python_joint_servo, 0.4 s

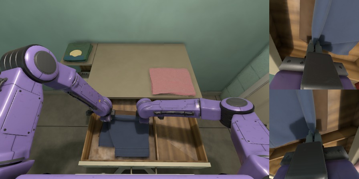R joints 64 26 76 97 -104 -81 19, 432 -53 764, 16 -1 -99, 99 -6 16, 9. L joints 107 4 17 103 -100 -20 17, 443 153 762, 16 -1 -99, -99 5 -16, 8. Torso joints 810. Base. Head 0 55. Camera 122 0 1516, 57 0 -82, 0 -100 0
right.servo_j([1.126, 0.453, 1.322, 1.687, -1.824, -1.410, 0.330])
right.gripper.move(0.009)
left.servo_j([1.869, 0.062, 0.299, 1.799, -1.749, -0.356, 0.298])
left.gripper.move(0.008)
torso.move(0.810)
base.move(0.000, 0.000, 0.000)
head.move(0.002, 0.960)

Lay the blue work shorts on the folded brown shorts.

right.servo_j([1.085, 0.401, 1.298, 1.560, -2.018, -1.307, 0.327])
right.gripper.move(0.006)
left.servo_j([1.729, 0.141, 0.368, 1.678, -2.069, -0.480, 0.540])
left.gripper.move(0.004)
